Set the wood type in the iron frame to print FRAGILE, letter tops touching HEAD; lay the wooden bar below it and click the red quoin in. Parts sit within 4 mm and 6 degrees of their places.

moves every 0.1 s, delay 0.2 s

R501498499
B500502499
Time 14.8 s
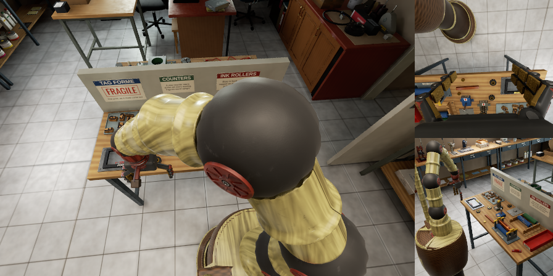C558 R444678317500600501400500491132e510539274

B501507497
B503514493
B505522489
B506529486
B507536483
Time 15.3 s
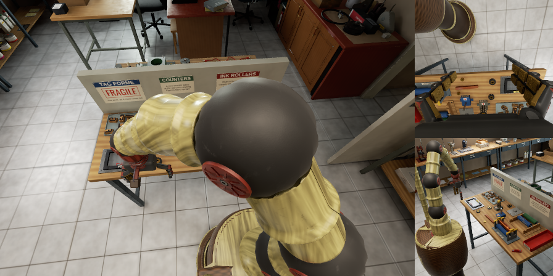C557 R443678317500600501400500491132e509540275

B509542481
B510547478
B511551476
B512555473
B513558472
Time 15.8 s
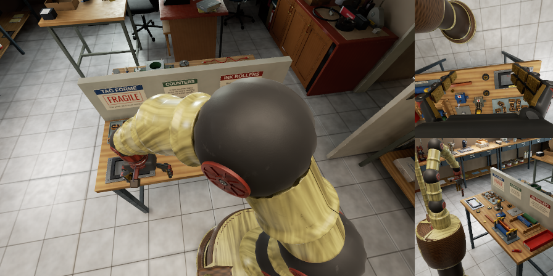C558 R443679317500600501400500491132e511540274

B513560471
B513562471
B513562470
B514562470
B513560471
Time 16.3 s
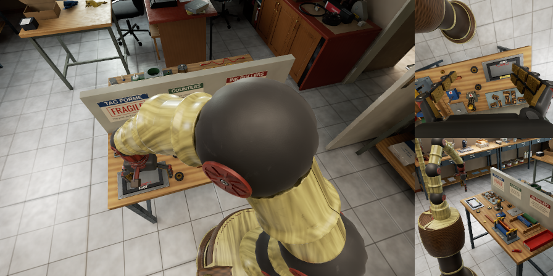C558 R444678317500600500400500491132e513540274

B512558473
B512555474
B511551476
B510546478
B509541480
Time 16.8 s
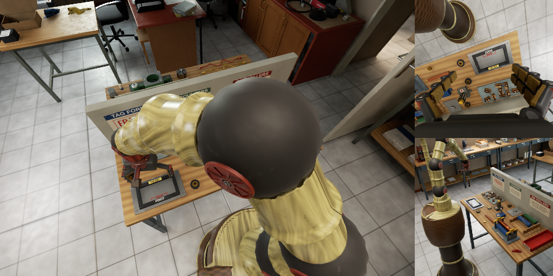C558 R444678317500600500400500491132e513539274

B507535483
B506528487
B504521490
B503514493
hold
